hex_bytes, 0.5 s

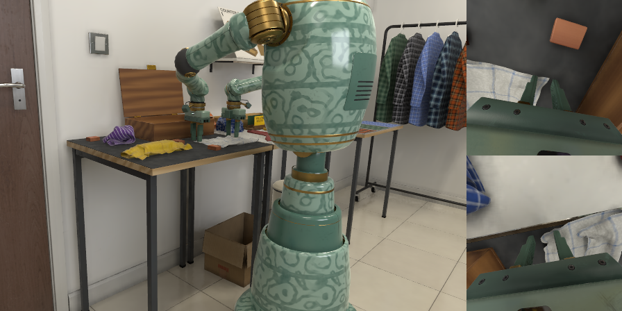R 7 276 1680, -1 100 0, 76 0 -65, 38. L -146 276 1535, -1 100 1, -75 -1 67, 28. Base. Camera 1094, 1 22 98, 100 -4 0

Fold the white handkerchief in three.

7F8806827800800800A807FB7FA81E800800800BEA800800800
